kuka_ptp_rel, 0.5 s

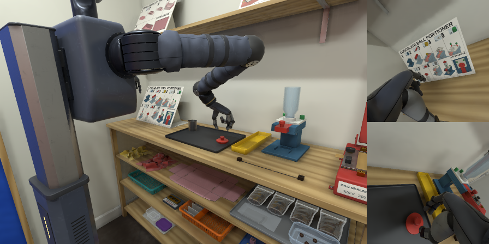R joints 93 37 -117 106 56 -89 132, 534 -236 84, 0 0 -100, 55 -84 0, 36, tips 15 22 124, 24 73 126, 6 72 125, -10 40 67, -21 39 60. L joints 52 69 -39 130 54 -96 65, 470 319 249, 0 0 -100, -95 -31 -1, 72, tips 15 12 123, 15 -105 123, 6 -44 74, -10 -40 66, -21 -39 60. Torso joints 765. Base. Camera -290 -613 348, 77 58 -25, 59 -81 -4

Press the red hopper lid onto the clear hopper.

R: PTP_REL {A1 -5.04, A2 -1.31, A3 -1.16, A4 -3.36, A5 -4.51, A6 3.44, A7 0.72}
R: GRIP(25.0)
R: SET_thumb({thumb_x 0.0, thumb_y 4.5, thumb_z -0.1})
R: SET_index({index_x 0.0, index_y -7.4, index_z 0.0})
R: SET_middle({middle_x 0.0, middle_y -4.7, middle_z -0.1})
L: PTP_REL {A1 -0.03, A2 0.05, A3 0.01, A4 0.05, A5 0.01, A6 0.03, A7 0.03}
L: GRIP(72.3)
